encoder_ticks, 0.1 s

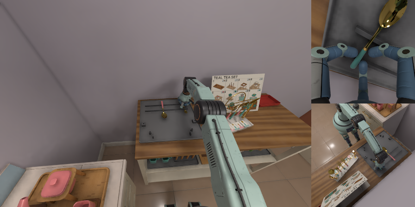R joints 5 66 34 1 67 -96, 707 -66 14, 10 0 -100, -1 100 0, 23, tips 0 -20 133, 17 10 133, -17 10 132. Torso joints 279. Base. Head -3 44. Camera 55 205 673, 72 -4 -69, -6 -100 0
2109,2798,2439,2063,2806,953,23,0,-20,133,17,10,133,-17,10,132,279,0,0,2048,2010,2545

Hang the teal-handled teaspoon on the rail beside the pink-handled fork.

2109,2796,2440,2063,2805,952,17,0,-14,133,12,8,133,-13,8,132,279,0,0,2048,2010,2545
